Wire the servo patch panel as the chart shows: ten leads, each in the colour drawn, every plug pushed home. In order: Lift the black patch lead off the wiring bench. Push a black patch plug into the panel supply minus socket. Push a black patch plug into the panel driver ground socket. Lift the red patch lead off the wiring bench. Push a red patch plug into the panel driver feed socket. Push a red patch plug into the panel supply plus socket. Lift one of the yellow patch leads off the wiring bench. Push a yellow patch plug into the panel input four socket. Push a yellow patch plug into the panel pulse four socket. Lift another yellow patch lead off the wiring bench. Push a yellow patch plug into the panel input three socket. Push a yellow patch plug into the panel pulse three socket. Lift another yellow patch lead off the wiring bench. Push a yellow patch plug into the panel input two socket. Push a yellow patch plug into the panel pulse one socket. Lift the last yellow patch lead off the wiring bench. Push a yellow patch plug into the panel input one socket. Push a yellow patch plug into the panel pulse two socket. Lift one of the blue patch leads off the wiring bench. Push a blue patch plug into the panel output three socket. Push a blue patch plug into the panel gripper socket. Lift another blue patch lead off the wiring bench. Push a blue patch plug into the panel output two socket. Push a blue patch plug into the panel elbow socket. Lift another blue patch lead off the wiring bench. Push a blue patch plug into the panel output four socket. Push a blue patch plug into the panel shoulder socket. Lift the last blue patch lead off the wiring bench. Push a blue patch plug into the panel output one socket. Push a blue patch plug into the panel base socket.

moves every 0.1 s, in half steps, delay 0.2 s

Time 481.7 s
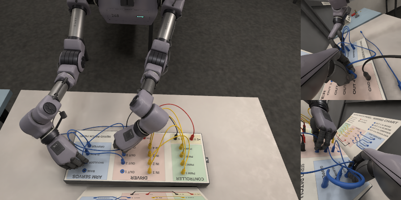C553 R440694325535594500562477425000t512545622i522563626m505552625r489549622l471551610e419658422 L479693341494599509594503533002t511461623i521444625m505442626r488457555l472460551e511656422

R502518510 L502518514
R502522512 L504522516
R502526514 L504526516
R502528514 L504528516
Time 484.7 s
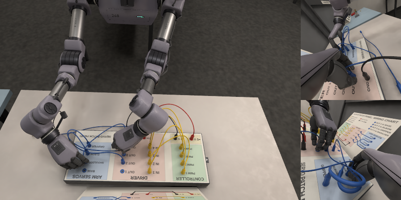C553 R440695326535594499562476425000t513546621i522564627m505552625r489549622l471551610e419659423 L479693342495599510594502533021t515471624i522435626m505435625r489460569l473462560e511656422

L500484498
L504484500r500500498
L508488504
L508494506
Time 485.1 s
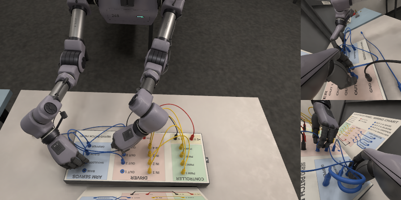C553 R440695326535594499562476425000t513546621i522564627m505552625r489549622l471551610e419659423 L479690341495599510594502533021t515471624i522435625m505436625r489459568l473462560e511653421

L506500506
L504502506
hold
L502504506
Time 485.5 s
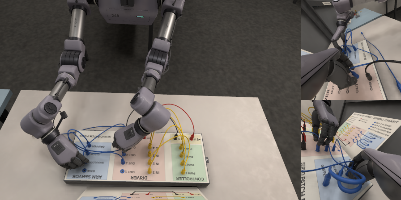C553 R440695326535594499562476425000t513546621i522564627m505552625r489549622l471551610e419659423 L480688341495599510594502533021t515471624i522435625m505436625r489460567l473462560e511653421

Lt500498500i500502500m500502500
Lt500495500i500505500m500505500
Li500505500m500505500
Lt500495500i499506500m500506500
Lt500496500i499506500m500506500
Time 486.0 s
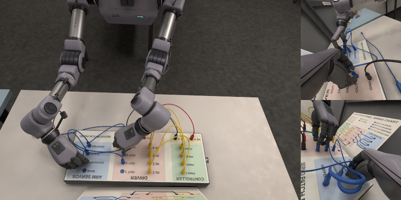C553 R440695326535594499562476425000t513546621i522564627m505552625r489549622l471551610e419659423 L480689341495599510594502533017t515469624i522437625m505438626r489460567l473462560e512654421

Lt500496500i499506500m500506500
Lt500496500i500500499m500501499
Lt500495500
Lt500495500
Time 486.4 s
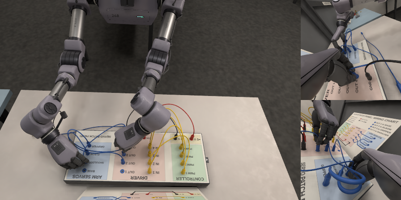C553 R440695326535594499562476425000t513546621i522564627m505552625r489549622l471551610e419659423 L480688341495599510594502533006t515464624i521443626m505444626r489460567l473462560e511653421

Lt500495500
Lt501494497i500504499m500505498r500500499l500500499
Lt502486493i499509497m500509496r500500497l500500497
Lt503481490i499512496m500512494
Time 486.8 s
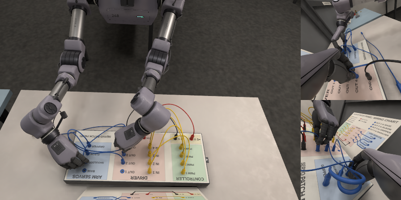C553 R440695326535594499562476425000t513546621i522564627m505552625r489549622l471551610e419659423 L480689341495599510594502533002t515459625i522441625m505443625r489460567l473462560e512654421

Lt503480491i499512496m500512494r500500497
Lt503476489i499514495m500514494r500500497l500500498
Lt503474487i499516494m500515493r500500497l500500498
L500506508t504473486i499516493m500515492r500500497l500500498
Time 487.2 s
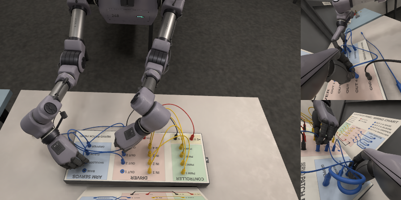C553 R440695326535594499562476425000t513546621i522564627m505552625r489549622l471551610e419659423 L480689341495599510594502533000t516456623i521442625m505444625r489460563l473462557e512654421

L500512510i499517493r500500497l500500498
L502514510t503480490i499515494m500504498l500499498
L502518510t503478488i499517493m500504498r500499497l500499498
L502522510l500499498
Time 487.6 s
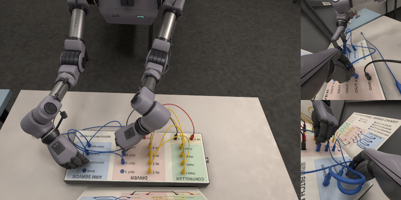C553 R440695326535594499562476425000t513546621i522564627m505552625r489549622l471551610e419659423 L480689342494599510594502533000t516451621i521443625m505455620r489460560l473462555e511654421

L502526508l500499498
L504530508r500499499
L504532510
hold
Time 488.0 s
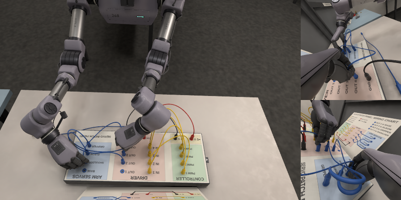C553 R440695326535594499562477425000t513546621i522564627m505552625r489549622l471551610e419659423 L480689342493599510594503533000t516451621i521443625m505456620r488459557l472461552e511655422

Lr500499500l500499500
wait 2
L506524510
L510520510
L510524512
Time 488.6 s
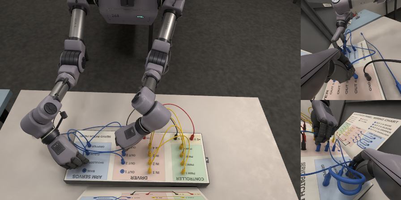C553 R440695326535594499562477425000t513546621i522564627m505552625r489549622l471551610e419659423 L480689342493599509594504533000t516451621i521443625m505456620r488457556l472460551e512655422

L510532516
hold
hold
hold
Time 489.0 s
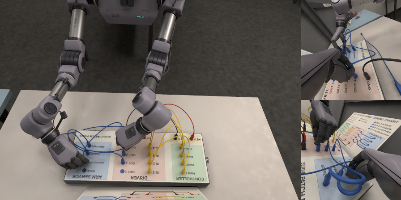C553 R440695326535594499562477425000t513546621i522564627m505552625r489549622l471551610e419659423 L481689343493599510594503533000t516449621i521443625m505457619r488457556l472460551e512657422

hold
L502518506
L502518504
L502520506
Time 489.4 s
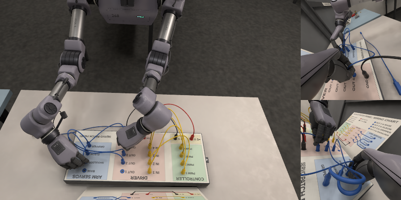C553 R440695326535594499562477425000t513546621i522564627m505552625r489549622l471551610e419659423 L481690343494599510594503533000t515449621i521443625m505457618r488457556l472460551e512657423

L502522508
L504524510
L504526510
L504528510
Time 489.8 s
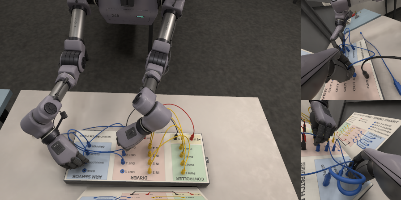C553 R440695326535594499562477425000t513546621i522564627m505552625r489549622l471551610e419659423 L481690343494599510594503533000t515449621i521444625m505457618r488457556l472460551e512657422

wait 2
R502516510 L502522508
R504512508t505522489i498479493m500491496 L502518506t503481489m500502500
Rt504514494i498481494m500496498r500503500l499503500 L502516506t502490494i499511495m500496502r500501502l500501501
Rt503497500i499492497m500506500r499510500l498509500 Lt500508501i500500499m500486506r500502506l500501504
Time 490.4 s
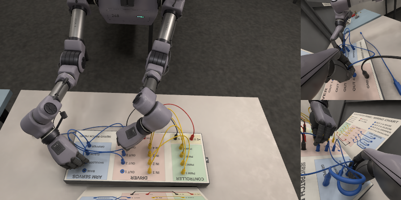C553 R440695326535594499562477425000t513546621i522564627m505552625r489549622l471551610e419659423 L481690343493599510594503533000t515449621i521444625m505457618r488457556l472460551e512657422

Rt502485503i500499498m500507500r499515501l497513501 Lt500520504i501493500m500483506r500502508l501502507
Rt502483503i500500498m500513501r499511500l498508500 Lt499522505i501492501m500482507r500502507l501502506
Rt501483503m500511502r499507500l499505499 Lt498518504i501492501m500479508r500500504l500501504
Rt500494500m500514502l499504499 Lt499507501i501493501m500474508r500500502
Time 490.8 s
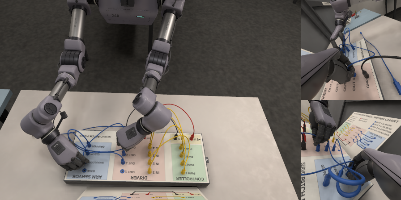C553 R440695326534594500562477425000t514544622i522565627m505554624r488555622l470556610e419658422 L481691343494599510594502533000t517451620i521443625m505456618r489459560l472461554e512656422

Rt499495500i500497499m500512502r500501500 Li501494501m500473508l500500501
Rt499495501m500511502 Li500495501m500472508
Ri500498500m500500501 Li500497500m500472508
Rm500495500 Lm500474507
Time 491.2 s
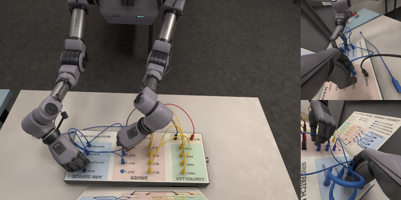C553 R441696326534594500562478425021t515531623i522566625m505567625r488565622l468565609e419658422 L483690343494599510594502533015t515471625i522434625m505445620r489460566l473462559e512657422

Li500499500m500474507
R496506504t501495501 L488514502m500473507
R496496502t501495502i500499500 L488506502i500501500m500472507
R496482502t501492502i500502500m500502500r500503500l500502500 L490492500t500502500i500499501m500468507
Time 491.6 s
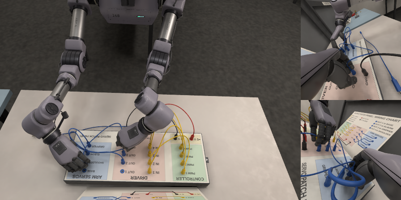C553 R441696326534594500562478425020t514530624i522565625m505566625r488565622l468566609e419658422 L483690343494599510594502533019t515471625i522433625m505440622r489460566l473462559e512657422

R492456498t500490501i501506500m500505500r500505500l499505500 L490464498t500506500i500496500m500464505
R488434494t500497499m500505500 L492438496m500467503
R480426496t500500499m500503500r500503500 L506426496i500498500m500499499
R482432498t500503499i500501500 L524430496t500501500i500501500m500520498
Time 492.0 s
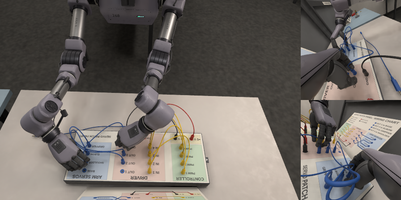C553 R441693327534594501562478425027t515524626i522566625m505566625r488566622l468567609e419658422 L484688343495599510594501534027t515472625i522432626m505428627r489460566l473462559e512655421

R484450498 L524450498m500523498
R486470500 L514472500m500515498
R490488502
L502498502m500502499
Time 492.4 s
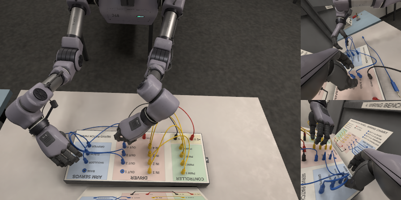C553 R437677326534594501562478425032t515523624i523570625m505570625r487570622l467571609e417653420 L486673342495599510594501533035t515477625i523429626m505424627r489460566l473462559e514650419

hold
L500500500
hold
R500500500 Lt500501500i500498500
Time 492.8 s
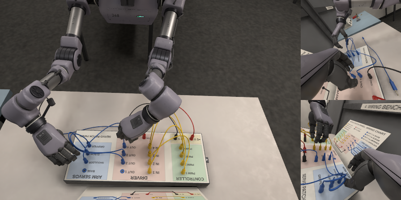C553 R436675326534594501562478425032t515524624i523570625m505570625r487570622l467571609e416653420 L487671342495599510594501533031t515476625i523430626m505430625r489460566l473462559e514649418

Lt500509501i501490502m500494501r500501505l500501501
Lt500521502i502481502m500482502r500498526l501503514
Lt500529499i503472499m500476502r498471551l499490539
Lt500527497i502475497m500473500r496443549l492457547
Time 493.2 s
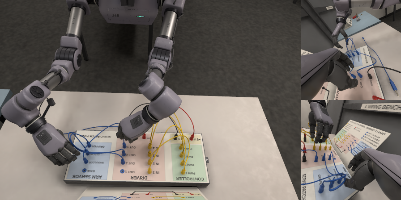C553 R436675326534594501562478425032t515524624i523570625m505570625r487570622l467571609e416653420 L486671342495599511594501533036t515478625i523426626m505429626r489460567l473463560e514649418

Lm500480498r495443527l487437528
Lr497461504l490451506
Lr498482498
Ll498490495
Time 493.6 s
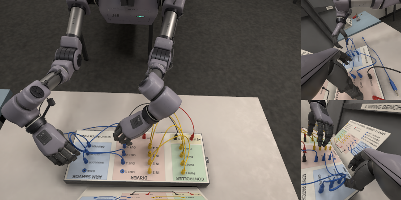C553 R436675326534594501562478425032t515524624i523570625m505570625r487570622l467571609e416653420 L486671342495599511594501533096t515510624i526396625m505398627r486411624l466425610e514649418

R500500500 Lt500494501i500504501m500501499r500501499l500499499
R500492500 L500492500t500491501i499508501m500505499r501506500l501503502
R500480498 L502482498t500489501i499510501m500508500r501509500l501506503
R498462498 L502462498t500489500i499510500m500510500r501510500l501507503
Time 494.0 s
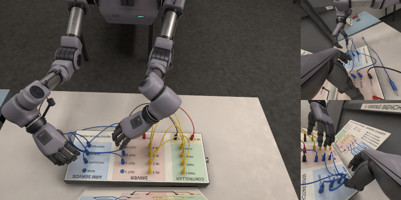C553 R436675326534594501562478425032t515524624i523570625m505570625r487570622l467571609e416653420 L486671342495599510594501533096t515511623i526396625m505394625r484395622l461400604e514649418

R498444498 L502444498t500489500i499510500m500511500r501511500l501506502
R496432500 L502430500t500489500i499510500m500511500r501511500l501507502
R496426502 L504426502t500489500i499511500m500511500r501510500l502508501
R496430504 L504430502t500489500i499511500m500510500r501510500l502509501
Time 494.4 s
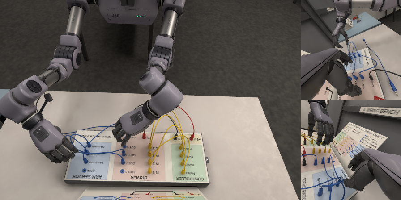C553 R435667326534594501562478425032t515524624i523570625m505570625r487570622l467571609e416649418 L487663342495599510594501533074t515496624i525409626m505406625r485407622l463409608e514645417

R498434504 L504436504t500489500i499511500m500511500r501511500l502510500
R498454504 L502454504t500490500i499510500m500511500r501511500l502510500
R498470504 L502470504t500498500i500505500m500511500r500505500l501505500
R500486502 L502488502t500498500i500504500m500504500r500505500l501504500
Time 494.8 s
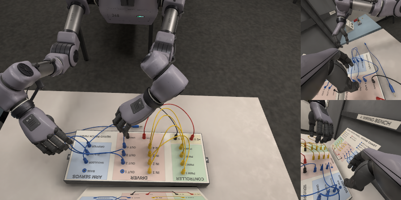C553 R435652326534594501562478424032t515524624i523570625m505570625r487570622l467571609e415643416 L488648343495599510594501533047t515483624i523423626m505419625r486421622l465420609e515637414

L500494500t500502500i500501500m500499500l501503500
Lt501494499i500505499m500499500
Lt501500500i500501500m500501500l500501500
Lt500501500m500501500l500501500
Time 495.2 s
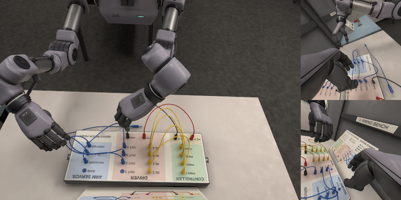C553 R434648327534594501562478425032t515524624i523570625m505570625r487570622l467571609e415641415 L488644343495599510594501533036t515479624i523429626m505427625r487429622l467427609e515635413

Rt499497501i500504502m500497498r500499500 Lt500494499i500503499m500502499
Rt499487502i501515503m500484488r501490495l501496499 Lt501484497i499507498m500504499
Rt500475501i503526501m500476471r502476479l504478490 Lt501480495i499509498m500505499
Rt501472499i503527498m500478461r502471459l506467472 Lt501485496m500505500
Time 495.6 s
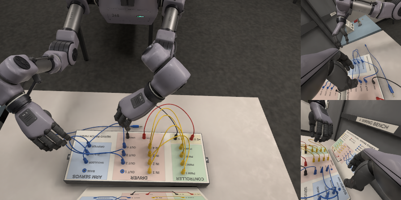C553 R435648327534594501562478425033t515523625i523572626m505570625r487570622l467571609e415641415 L488644343495599511594501533032t515477624i522432625m505428625r487429622l467429609e515635413

Rt501477497i502519497m500492466r501483454l505474456 Li500503499m500504499
Rt500487497m500498483r500494471l501490464
Rm500498493r500500486l500500481 Lm500502500
Rm500499495r500500495l500501494
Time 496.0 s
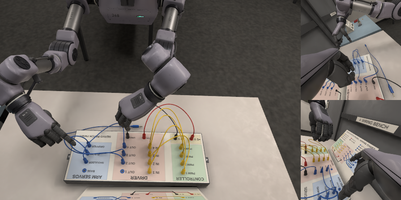C553 R435648327534594501562478425067t515491624i526603625m505544581r489540575l474536571e415641415 L488644343495599511594501533004t517457619i522441623m505434624r487429622l467429609e515635413

Rl500500497
R496502500500502500500t500503501i499492501 Lt498519505i501490502m500495501r500501500
R490506502502506502500t500506501i499488501r500500499 Lt498520505r500501500
R480510504502512508500t500510501i499487501 Li501492502m500495501r500500499
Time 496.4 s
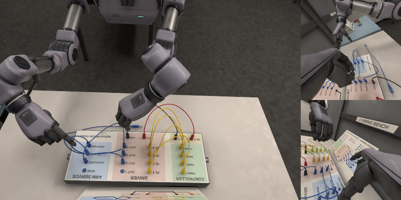C553 R435648327534594501562478425071t515488623i526605624m505543575r489540567l473537560e415641415 L488644343495599511594501533003t517456619i522441623m505436624r487429622l467429609e515635413

R468516504502518512500t500511500i499489496 Lr500499500
R458522508502524516500t500510498i499490491
R450524512502528516500t500510493i499490487
R448524516502532516500t500510489i499491488
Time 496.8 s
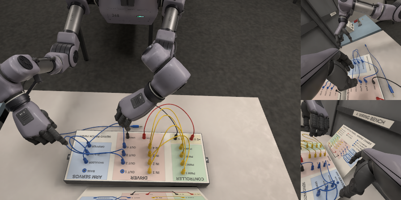C553 R429651328528596499554483418050t515500624i524587623m505544574r489540566l473537559e415645417 L488644343495599511594501533031t515476624i523430625m505430625r487430621l467429609e515635413

R448522520502532516500t500510486i499491493
R448522524500532514500t500510490i499491497
R446526529500534512500t500510495i499490500
R446530535502534510500t500511499i500495500
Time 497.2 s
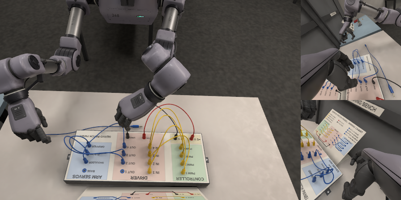C553 R417656332516599495535489407030t515514611i523574610m505544574r489540566l473537559e415654420 L488644343495599511594501533031t515476624i523430625m505430625r487429622l467429609e515635413

R446534541502534510500t500506500i500496500
R446544547502532510500i500498500
R449556552504530508500
R453568554506526508500t500501500
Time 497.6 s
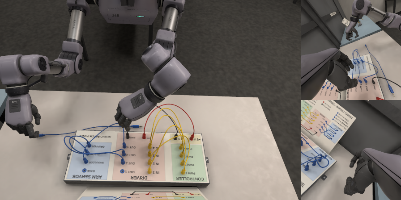C553 R406662338507599492513491401016t515524609i523567610m505544574r489540566l473537559e413665427 L488644343495599511594501533031t515476624i523430625m505430625r487429622l467429609e515635413

R459576554510520506500t500503500
R464580548512514504500t500501499i500498499
R464582544512510504500t500504498i499495498m500500498r500500498l500500498 L500500500
R460580538t500501500i500501500m500499500r500501500l500500501
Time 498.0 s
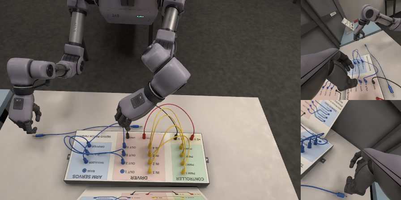C553 R394678352501600497492497400013t516526609i523565610m505544574r489540566l473537559e410678439 L488644343495599511594501533031t515476624i523430625m505430625r487429622l467429609e515635413

R456574528i500502501m500500501r500500501l500500501
R460558520t500500501m500500501r500500501
R472538512498498498500
R486522506
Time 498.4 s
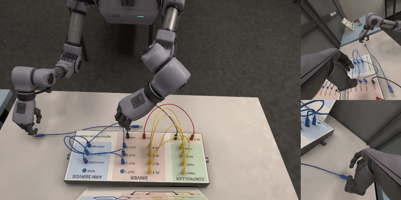C553 R386695360499600501489501401012t516528608i523565610m505543574r489540566l473537560e402686451 L488644343495599511594501533031t515476624i523430625m505430625r487429622l467429609e515635413

R494510504
R500502500
hold
hold
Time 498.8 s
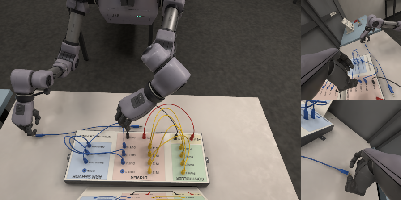C553 R383699361500600500490500401011t516528608i523565610m505543574r489540566l473537560e398687456 L488644343495599511594501533031t515476624i523430625m505430625r487429622l467429609e515635413

hold
R500502498
R502508494
R502516490
R502522488
R502528486
R502530486
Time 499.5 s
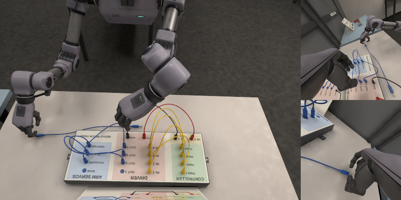C553 R383701360500600500490500401011t516528608i523565610m505543574r489540566l473537560e399688455 L488644343495599511594501533031t515476624i523430625m505430625r487429622l467429609e515635413

R502530490
R502526496
R500520502
R500514502
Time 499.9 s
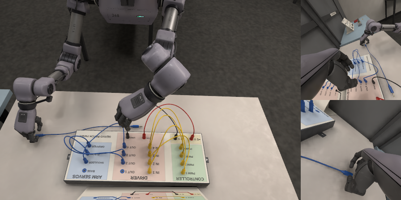C553 R383707357500600500490500401011t516528608i523565610m505543574r489540566l473537560e401688455 L488644343495599510594501533031t515476624i523430625m505430625r487429622l467429609e515635413

hold
hold
Rt500502500i500498500
Rt500506500i500495500
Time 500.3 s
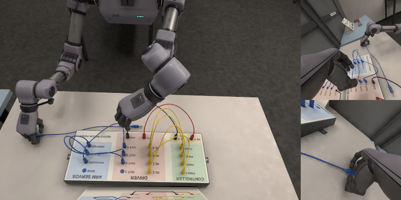C553 R384710357500600500490500401011t516528608i523565610m505543574r489540566l473537560e401689456 L488644343495599511594501533031t515476624i523430625m505430625r487429622l467429609e515635413

Rt500505500
Ri500495500
Ri500495500
Rt500502500i500495500
